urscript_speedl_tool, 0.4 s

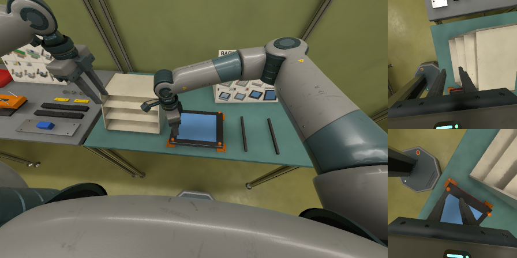R -90 527 337, 0 100 0, -32 0 95, 43. L -373 369 389, 0 100 0, 10 0 99, 40. Base. Head 6 57. Camera 637, 0 84 54, 100 0 0

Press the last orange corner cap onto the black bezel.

speedl(in_tool([-0.126, 0.097, -0.137, 0.00, 0.00, 0.00]), a=5) # right
rq_move(136) # right
speedl(in_tool([0.000, 0.000, 0.000, 0.00, 0.00, 0.00]), a=5) # left
rq_move(175) # left
set_base([0.000, 0.000, 0.000])
set_head([0.00, 0.00])
